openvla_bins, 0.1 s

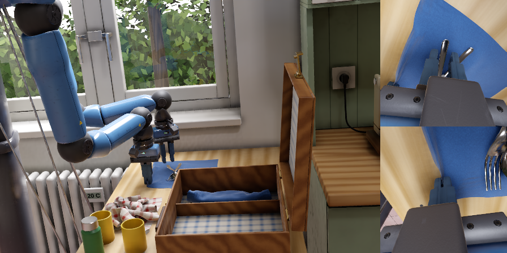R -145 185 1691, 9 96 28, 99 -6 -13, 2. L -83 120 1817, 9 96 28, 96 -17 25, 20. Base. Camera 659, -10 -95 -28

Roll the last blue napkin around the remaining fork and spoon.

128 128 128 128 128 128 0 129 130 129 128 128 128 54 128 128 128
